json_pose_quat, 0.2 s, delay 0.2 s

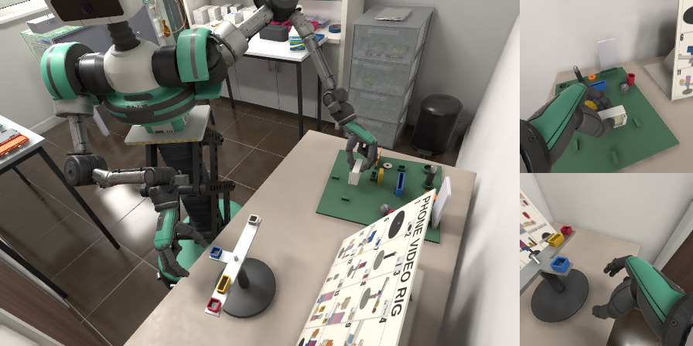R 486 198 82, 21 54 -82, 93 -36 0, 72, tips 15 3 124, 24 90 126, 6 91 125, -10 40 66, -21 39 60. L 179 648 89, 47 -17 -87, -34 -94 0, 15, tips 15 -32 124, 24 -61 125, 7 -62 125, -11 -42 56, -22 -41 51. Base. Camera 869 475 721, -72 -14 -68, -7 99 -12
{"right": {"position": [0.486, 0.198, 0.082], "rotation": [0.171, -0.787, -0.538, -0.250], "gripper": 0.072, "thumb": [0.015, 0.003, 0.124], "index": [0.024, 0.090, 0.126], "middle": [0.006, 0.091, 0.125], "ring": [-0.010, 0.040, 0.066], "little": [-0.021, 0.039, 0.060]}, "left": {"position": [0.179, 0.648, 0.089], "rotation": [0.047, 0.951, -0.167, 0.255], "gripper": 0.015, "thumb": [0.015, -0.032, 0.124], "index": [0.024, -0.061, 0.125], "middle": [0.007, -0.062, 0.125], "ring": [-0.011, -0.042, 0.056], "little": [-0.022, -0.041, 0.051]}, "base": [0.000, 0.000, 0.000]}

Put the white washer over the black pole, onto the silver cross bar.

{"right": {"position": [0.486, 0.197, 0.082], "thumb": [0.014, 0.004, 0.124], "ring": [-0.009, 0.040, 0.066], "little": [-0.021, 0.039, 0.059]}, "left": {"position": [0.179, 0.647, 0.078], "rotation": [0.037, 0.956, -0.147, 0.250], "gripper": 0.000, "thumb": [0.018, -0.047, 0.120], "index": [0.023, -0.054, 0.123], "middle": [0.006, -0.055, 0.122], "ring": [-0.011, -0.043, 0.056], "little": [-0.021, -0.041, 0.052]}}
